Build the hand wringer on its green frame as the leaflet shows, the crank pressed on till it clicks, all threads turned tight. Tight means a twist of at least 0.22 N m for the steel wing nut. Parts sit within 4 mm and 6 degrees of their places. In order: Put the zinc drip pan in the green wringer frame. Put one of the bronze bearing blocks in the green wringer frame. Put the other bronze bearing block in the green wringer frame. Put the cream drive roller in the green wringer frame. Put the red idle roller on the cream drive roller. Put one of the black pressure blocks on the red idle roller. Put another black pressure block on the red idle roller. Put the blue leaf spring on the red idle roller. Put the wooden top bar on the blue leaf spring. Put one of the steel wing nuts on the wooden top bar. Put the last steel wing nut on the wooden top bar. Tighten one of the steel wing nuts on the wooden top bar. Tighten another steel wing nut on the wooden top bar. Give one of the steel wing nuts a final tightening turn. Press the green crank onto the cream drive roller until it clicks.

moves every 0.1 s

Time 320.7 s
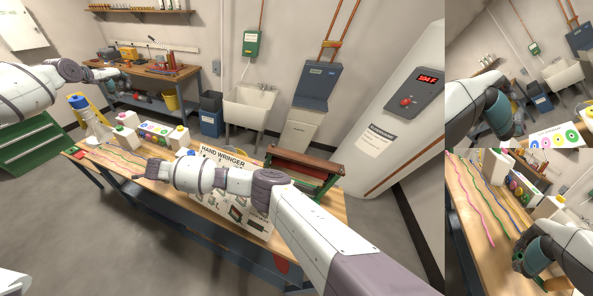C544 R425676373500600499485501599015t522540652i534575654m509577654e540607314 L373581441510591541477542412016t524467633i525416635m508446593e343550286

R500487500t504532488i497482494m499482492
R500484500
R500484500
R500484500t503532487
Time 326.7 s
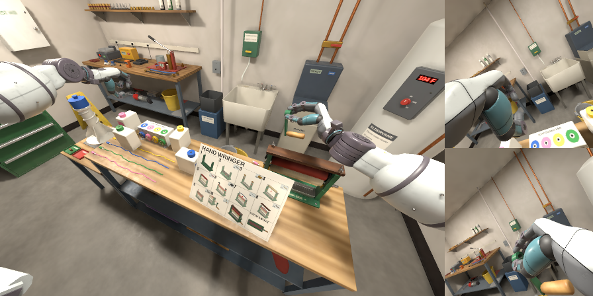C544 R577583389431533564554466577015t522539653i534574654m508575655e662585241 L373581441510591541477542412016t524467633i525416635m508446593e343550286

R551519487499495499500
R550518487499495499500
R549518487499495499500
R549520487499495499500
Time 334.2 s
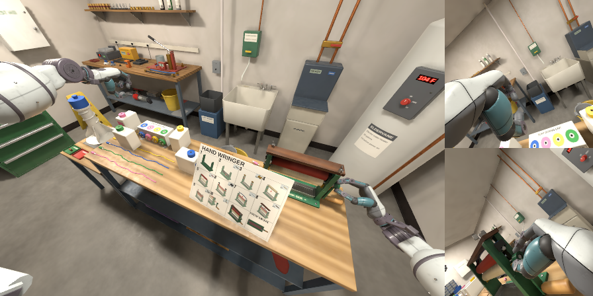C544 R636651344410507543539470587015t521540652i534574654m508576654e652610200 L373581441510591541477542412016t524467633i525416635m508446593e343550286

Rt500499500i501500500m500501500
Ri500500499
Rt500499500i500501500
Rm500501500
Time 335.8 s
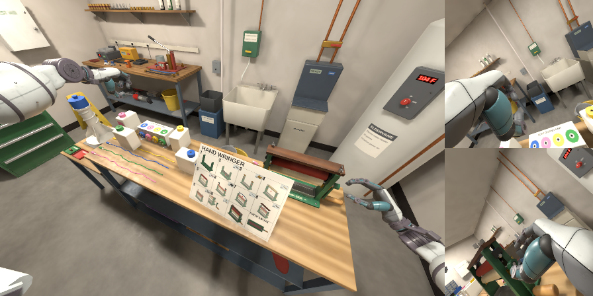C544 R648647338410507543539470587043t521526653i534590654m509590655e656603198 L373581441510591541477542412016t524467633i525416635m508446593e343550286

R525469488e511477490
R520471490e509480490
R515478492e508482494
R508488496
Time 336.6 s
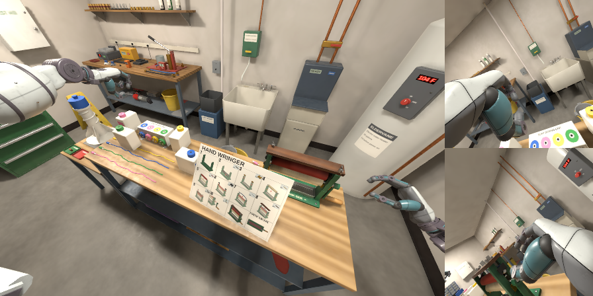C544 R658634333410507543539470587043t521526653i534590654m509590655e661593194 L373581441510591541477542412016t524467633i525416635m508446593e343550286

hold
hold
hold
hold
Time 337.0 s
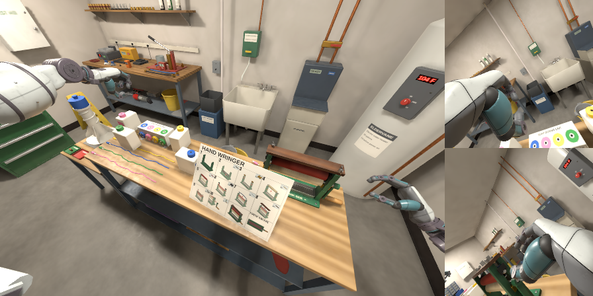C544 R658634333410507543539470587043t521526653i534590654m509590655e660593194 L373581441510591541477542412016t524467633i525416635m508446593e343550286

hold
hold
hold
hold
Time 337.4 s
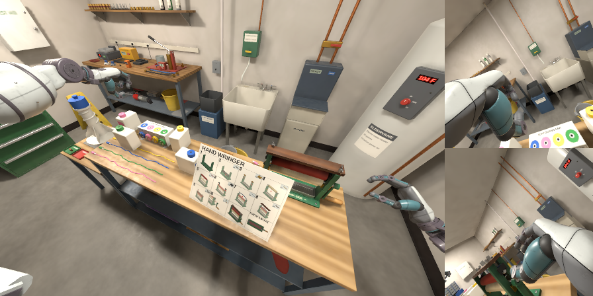C544 R658634333410507543539470587043t521526653i534590654m509590655e660593194 L373581441510591541477542412016t524467633i525416635m508446593e343550286

done
